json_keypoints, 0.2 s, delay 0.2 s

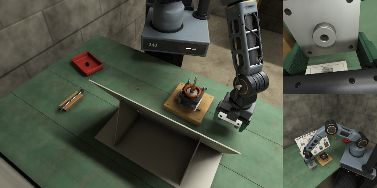R 499 272 857, 1 0 -100, 42 91 0, 83. Base. Camera 967 16 1465, -66 -10 -74, -16 99 1
{"arm": {"points": [497.3, 271.9, 977.4, 477.0, 224.9, 857.2, 520.4, 318.8, 857.7]}, "base": [0.0, 0.0, 0.000]}

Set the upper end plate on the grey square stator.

{"arm": {"points": [474.8, 221.6, 1067.3, 456.8, 180.4, 947.2, 494.9, 262.5, 947.5]}}
